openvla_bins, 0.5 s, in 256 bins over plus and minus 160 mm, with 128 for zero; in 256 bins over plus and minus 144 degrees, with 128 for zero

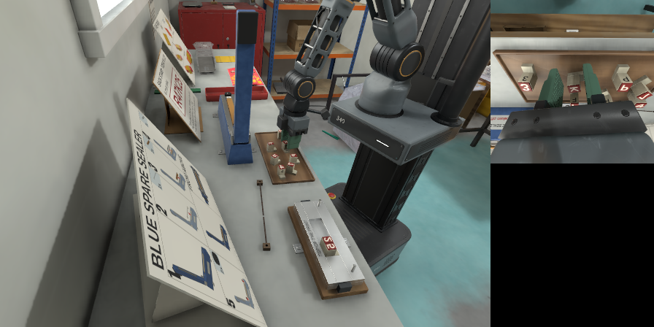R 144 -72 889, -4 80 60, 35 58 -74, 33. Base. Camera 511, 3 -79 -61

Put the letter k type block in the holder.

128 128 128 128 128 128 0 128 128 128
